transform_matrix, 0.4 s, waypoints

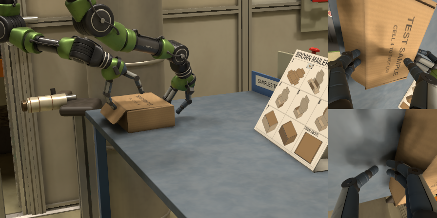R 584 -31 34, -22 27 -94, -97 -9 21, 17, tips 0 -17 145, 12 17 147, -12 16 146. L 407 -14 99, 37 -1 -93, 93 -3 37, 98, tips 0 58 146, 12 -56 147, -12 -57 147. Base. Camera -191 -1828 536, 37 90 -25, 92 -39 -4
right matrix: 0.023 -0.974 -0.223 0.584 -0.959 -0.085 0.271 -0.031 -0.283 0.208 -0.936 0.034; gripper: 0.017; thumb: 0.000 -0.017 0.145; index: 0.012 0.017 0.147; middle: -0.012 0.016 0.146
left matrix: 0.029 0.929 0.370 0.407 1.000 -0.026 -0.014 -0.014 -0.003 0.370 -0.929 0.099; gripper: 0.098; thumb: 0.000 0.058 0.146; index: 0.012 -0.056 0.147; middle: -0.012 -0.057 0.147
base: 0.000 0.000 0.000

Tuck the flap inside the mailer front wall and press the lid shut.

right matrix: 0.019 -0.976 -0.215 0.579 -0.960 -0.078 0.269 -0.031 -0.279 0.201 -0.939 0.031; gripper: 0.020; thumb: 0.000 -0.018 0.145; index: 0.012 0.021 0.147; middle: -0.012 0.019 0.147
left matrix: 0.032 0.916 0.400 0.416 0.999 -0.028 -0.017 -0.014 -0.005 0.400 -0.916 0.115; gripper: 0.078; index: 0.012 -0.048 0.148; middle: -0.012 -0.045 0.148
